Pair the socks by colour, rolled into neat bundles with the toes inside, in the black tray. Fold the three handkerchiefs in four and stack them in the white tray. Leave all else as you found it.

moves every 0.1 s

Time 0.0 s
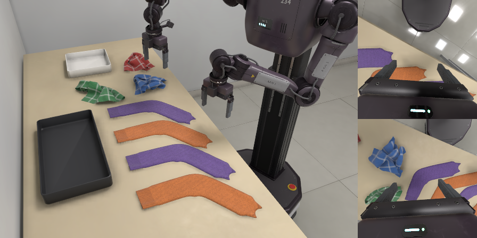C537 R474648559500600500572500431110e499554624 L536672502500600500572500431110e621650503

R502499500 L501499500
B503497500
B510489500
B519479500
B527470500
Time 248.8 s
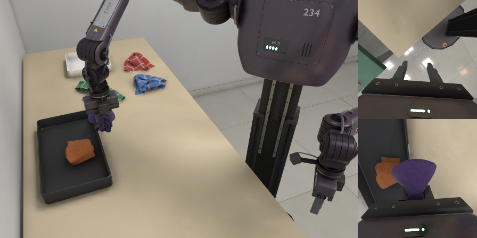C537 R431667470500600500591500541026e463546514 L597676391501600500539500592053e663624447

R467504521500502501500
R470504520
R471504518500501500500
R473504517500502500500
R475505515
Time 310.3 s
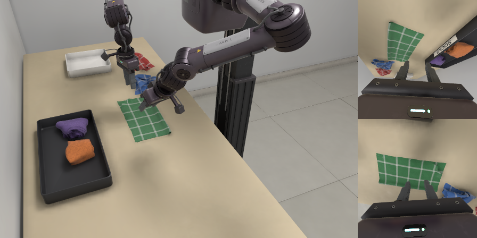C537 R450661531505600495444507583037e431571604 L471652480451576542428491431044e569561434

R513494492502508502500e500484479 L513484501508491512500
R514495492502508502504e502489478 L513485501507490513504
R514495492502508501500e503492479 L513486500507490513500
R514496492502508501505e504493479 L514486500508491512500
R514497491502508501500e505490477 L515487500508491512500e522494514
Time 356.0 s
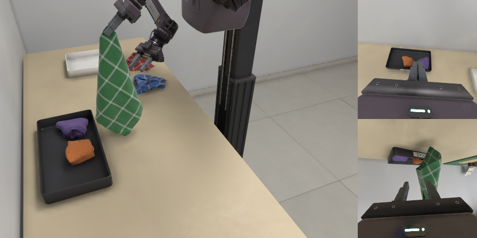C537 R454646541451535420585500448045e456592656 L439589494431567472462500593002e521503461

hold
hold
hold
hold
hold
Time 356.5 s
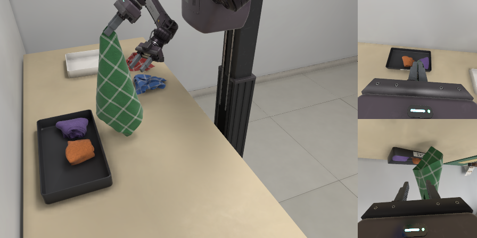C537 R454646541451535420585500448045e456592656 L439589494431567472462500593002e521503461

hold
hold
hold
hold
hold
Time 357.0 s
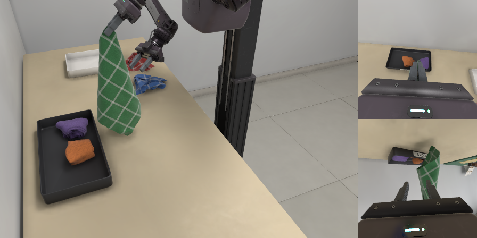C537 R454646541451535420585500448045e456592656 L439589494431567472462500593002e521503461

hold
hold
hold
hold
hold
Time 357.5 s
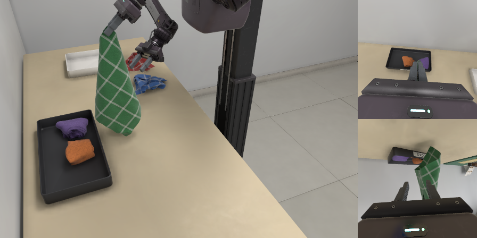C537 R454646541451535420585500448045e456592656 L439589494431567472462500593002e521503461

hold
hold
hold
hold
hold
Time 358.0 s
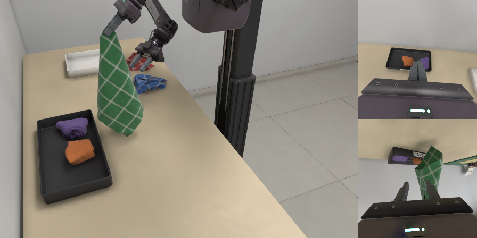C537 R454646541451535420585500448045e456592656 L439589494431567472462500593002e521503461

hold
hold
hold
hold
hold
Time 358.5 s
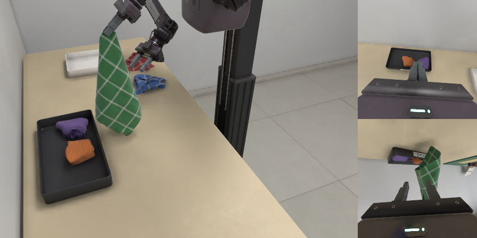C537 R454646541451535420585500448045e456592656 L439589494431567472462500593002e521503461

hold
hold
hold
hold
hold
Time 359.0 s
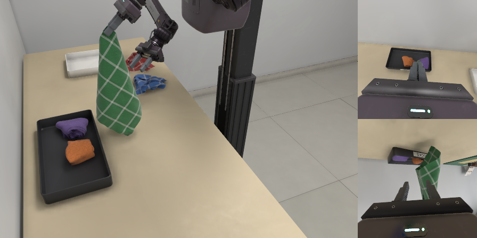C537 R454646541451535420585500448045e456592656 L439589494431567472462500593002e521503461

hold
hold
hold
hold
hold
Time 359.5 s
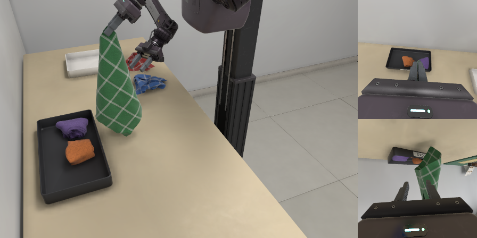C537 R454646541451535420585500448045e456592656 L439589494431567472462500593002e521503461

hold
hold
hold
hold
hold
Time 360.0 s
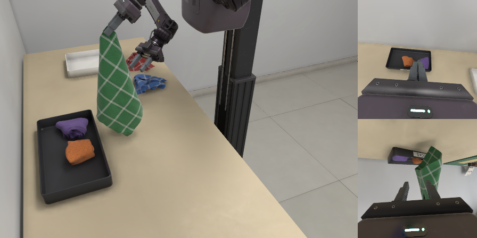C537 R454646541451535420585500448045e456592656 L439589494431567472462500593002e521503461

hold
hold
hold
hold
hold
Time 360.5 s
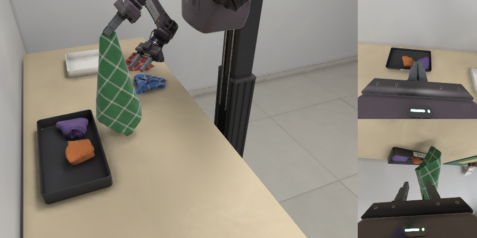C537 R454646541451535420585500448045e456592656 L439589494431567472462500593002e521503461

hold
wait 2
L501499501500501500500
L501500501500508500500
L501500502500515500500e516523469
L501500502500517501500e520532460
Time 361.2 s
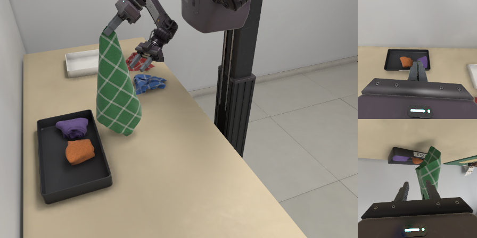C537 R454646541451535420585500448045e456592656 L439590495429568480473500596002e525507455

L501500501500518501500
L502500502500518500500
L502500504500518500500e525533473
L501500504500518500500e523536476
L501499503500517500500e522532481
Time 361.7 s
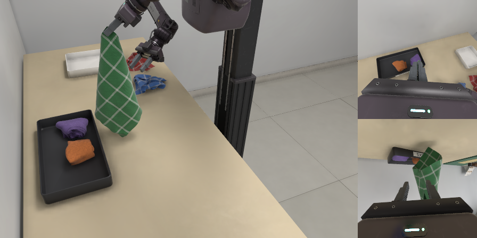C537 R454646541451535420585500448045e456592656 L439590496426567505507500600002e538525438

L502499503500517500500
L502500503500518500500
L502500503500518501500
L503500503500518501500e511520494
L503499503500518500500
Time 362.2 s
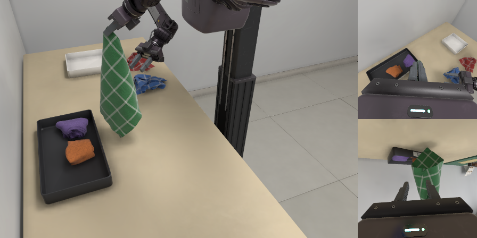C537 R454646541451535420585500448045e456592656 L440590497432567529539500592002e548537433

L503500503500518500500
L503500503500517500500
L503500503500517500500
L503500503500518500500
L504500503500518500500
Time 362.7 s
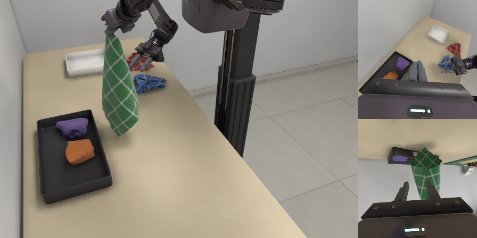C537 R454646541451535420585500448045e456592656 L441591499445567550568500574002e548540432

L504499503500517500500
L504500502500517500500
L504500502500518500500
L504500502500516500500
L503499502500510500500
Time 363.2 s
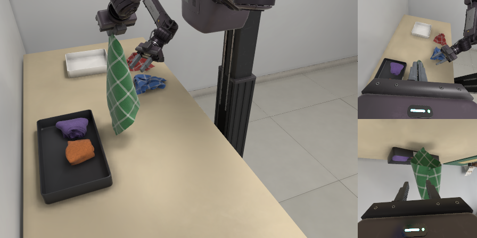C537 R454646541451535420585500448045e456592656 L442591499463567564586500550002e543538433

L502499501
hold
hold
hold
hold
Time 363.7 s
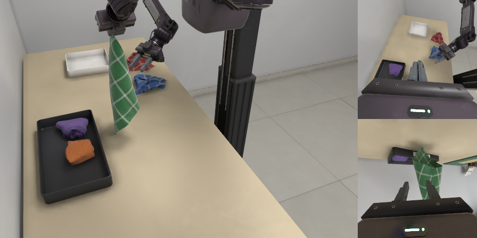C537 R454646541451535420585500448045e456592656 L443591499466567567589500545002e542538433

hold
hold
hold
hold
hold
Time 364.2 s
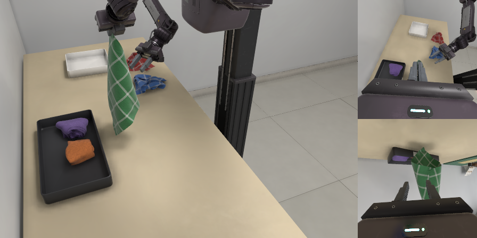C537 R454646541451535420585500448045e456592656 L443591499466567567589500545002e542538433

hold
hold
hold
hold
hold
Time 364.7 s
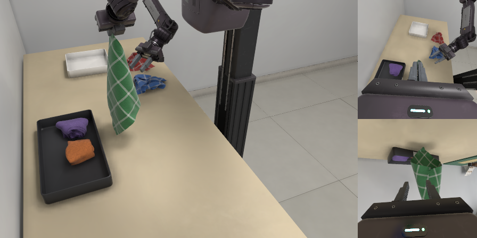C537 R454646541451535420585500448045e456592656 L443591499466567566589500545002e542538433

hold
hold
hold
hold
hold
